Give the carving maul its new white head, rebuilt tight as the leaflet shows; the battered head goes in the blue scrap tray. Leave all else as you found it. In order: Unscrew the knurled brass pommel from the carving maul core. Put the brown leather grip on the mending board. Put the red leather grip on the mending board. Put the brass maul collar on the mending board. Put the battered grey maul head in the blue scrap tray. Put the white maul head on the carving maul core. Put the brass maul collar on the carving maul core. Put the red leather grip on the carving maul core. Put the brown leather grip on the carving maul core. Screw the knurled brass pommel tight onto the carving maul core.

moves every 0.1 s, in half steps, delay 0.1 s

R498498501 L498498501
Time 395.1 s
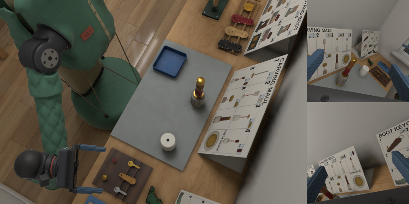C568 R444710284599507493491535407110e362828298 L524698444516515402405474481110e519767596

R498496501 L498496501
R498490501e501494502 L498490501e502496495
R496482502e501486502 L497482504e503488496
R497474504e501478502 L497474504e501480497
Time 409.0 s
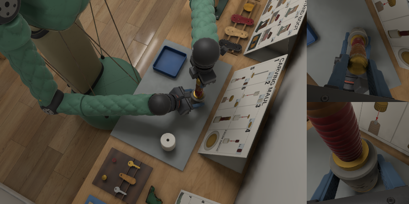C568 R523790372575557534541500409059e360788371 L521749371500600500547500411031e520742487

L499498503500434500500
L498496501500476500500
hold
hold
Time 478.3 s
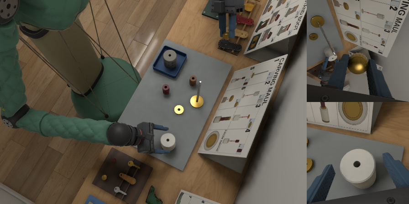C568 R490783323577563504504501400082e328777353 L544717398506571429556439444031e527722554

R504522503e514508511
R501512502
hold
hold
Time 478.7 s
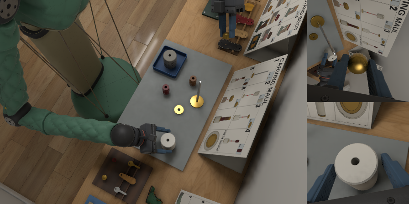C568 R491789323577563503504500400076e329778355 L544717398506571429556439444031e527722554

R497496499500500500460
R497496499500500500460
R498496501500500500460
R498498501500500500460
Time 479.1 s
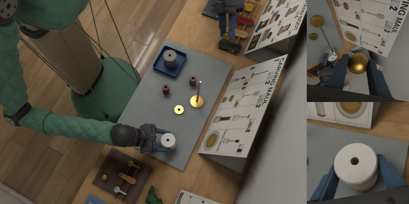C568 R491789323577564503504500400059e329778355 L544717398506571429556439444031e527722554

R498498501499500498490
R498498501500500500490
R498498501500500500490
hold
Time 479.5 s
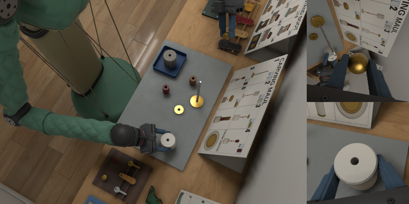C568 R491789323577564503504500400059e329778355 L544717399506571429556439444031e527722554

hold
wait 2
R500472500
R501444502
R506418513500496500500
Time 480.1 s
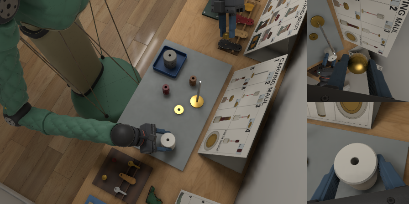C568 R491787323577563503504500400059e329778355 L544717398506571429556439444031e527722554

R515402526500492500500
R525398541500488500500
R534406555500484500500e566498463
R540412563501480497500e576500465
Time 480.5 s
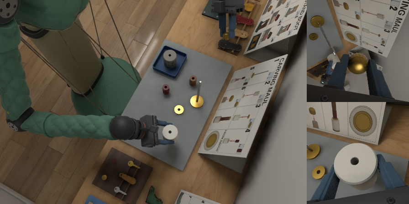C568 R494769328577564507509500400059e335777348 L544717398506571429556439444031e527722554

R541412565501480497500e582498464
R539412565500480500500e589494463
R538412564500480500500e593490467
R537414562502480499500
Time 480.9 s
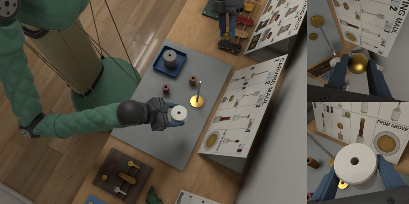C568 R503751342575564518523500403059e351776340 L544717398506571429556439444031e527722554

R539412565502480499500
R538420564500482500500
R541430565500484500500e603488492
R542458566e588498512
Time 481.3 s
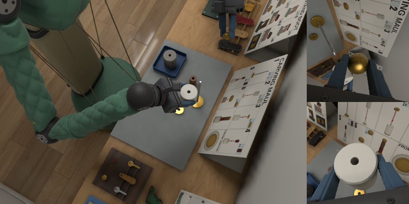C568 R512734355572564528536500407059e370773334 L544717398506571429556439444031e527722554

R542486566499494498500e569506526
R536508556499498498500
R528516544
R514522524
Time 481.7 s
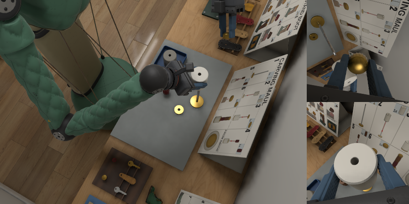C568 R521730368570564531541500409059e384774338 L544717399506571429556439444031e527722554

R502522508
R496512500
hold
R497498499
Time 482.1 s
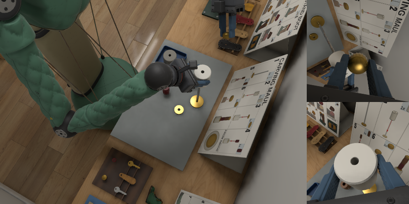C568 R523735371571564531541500409059e384775341 L544717399506571429556439444031e527722554

hold
R497496499
hold
R496494497
R496494496
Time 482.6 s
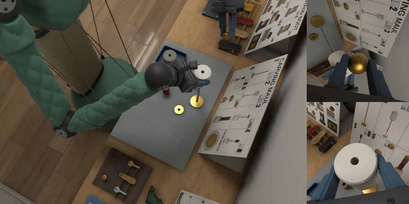C568 R523735372571564531541500409059e384775341 L544717399506571429556439444031e527722555

hold
hold
hold
R496498500
R496502500
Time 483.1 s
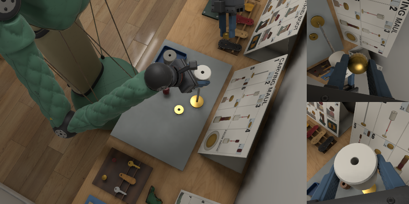C568 R523735371571564531541500409059e384775341 L544717399506571429556439444031e527722555

R496504500
R496506500
R497506499
R497506499
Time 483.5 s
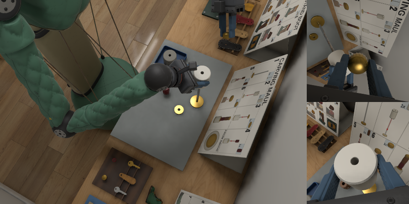C568 R523736371571564531541500409059e383775341 L544717399506571429556439444031e527722555

R497504499
hold
R496498500
hold
